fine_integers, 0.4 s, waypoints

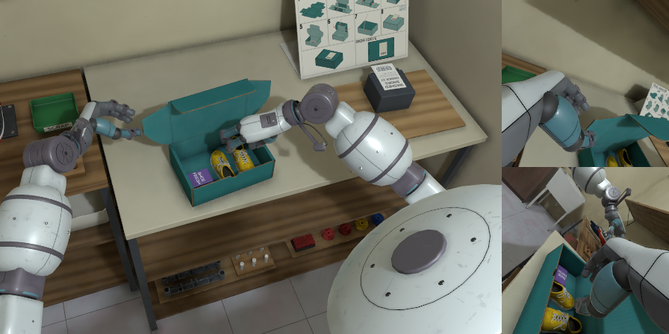R 779 -59 943, 37 21 -90, 5 97 25, 44, tips 21 26 153, 30 90 155, 5 90 155. L 879 208 1011, 7 -87 -50, -99 -11 5, 44, tips 21 -26 153, 30 -90 154, 6 -90 154. Base. Camera -12 283 1995, 54 -26 -80, -35 -94 7
77883,-5906,94257,1334,27438,3350,4421,2138,2559,15340,2994,9024,15469,543,9016,15452,87869,20773,101121,16870,-14730,9294,4406,2111,-2565,15295,2993,-9011,15447,584,-9013,15405,0,0,0

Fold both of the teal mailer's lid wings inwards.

79278,-12999,96034,7360,26666,8641,4412,2125,2518,15338,2995,9047,15468,540,9007,15456,87823,20753,101142,16878,-14729,9288,4429,2085,-2533,15297,2989,-9019,15444,581,-9022,15401,7,10,0
